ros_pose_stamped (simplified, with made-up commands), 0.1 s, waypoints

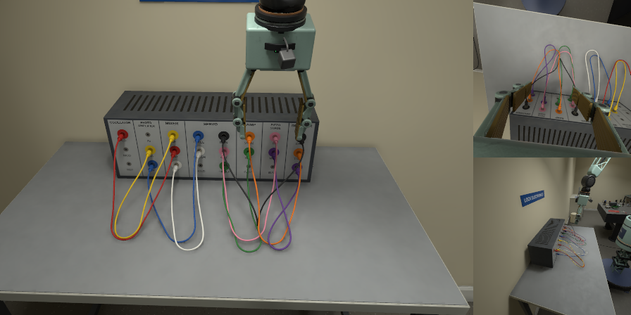R 665 197 255, 15 0 -99, 0 100 0, 112. Base. Camera -8 254 619, 84 2 -55, 3 -100 0
pose: {position: {x: 0.6650, y: 0.1967, z: 0.2550}, orientation: {x: 0.001, y: 0.997, z: 0.000, w: 0.076}}
gripper: {position: 0.1121}
base: {forward: 0.0000, left: 0.0000, turn_left: 0.000}

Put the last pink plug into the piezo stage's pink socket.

pose: {position: {x: 0.6649, y: 0.1969, z: 0.2546}, orientation: {x: 0.001, y: 0.997, z: 0.001, w: 0.071}}
gripper: {position: 0.1304}
base: {forward: -0.0002, left: 0.0000, turn_left: 0.000}
